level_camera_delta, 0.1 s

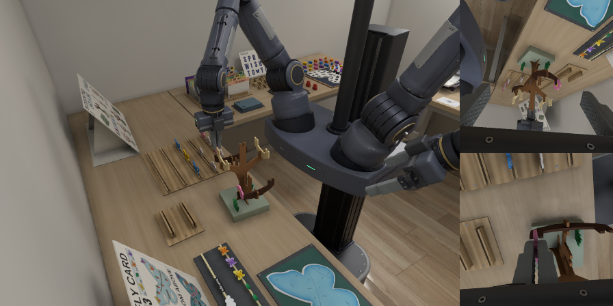R -65 532 795, 0 100 0, 92 0 39, 4. L 310 417 486, -52 73 44, -64 0 -77, 110. Base. Camera 731, -2 58 81, 100 4 0

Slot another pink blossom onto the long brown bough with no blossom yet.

R500509501500500500496 L500500500500500500500 B500500500
